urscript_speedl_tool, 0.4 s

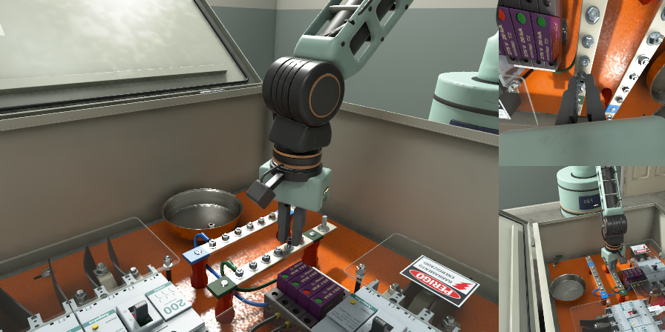R 66 308 422, 0 100 0, -87 0 49, 9. Camera 1005, 1 39 92, 100 -2 0

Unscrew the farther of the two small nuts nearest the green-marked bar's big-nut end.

speedl(in_tool([0.000, 0.000, 0.005, 0.00, 0.00, 0.00]), a=5)
rq_move(178)
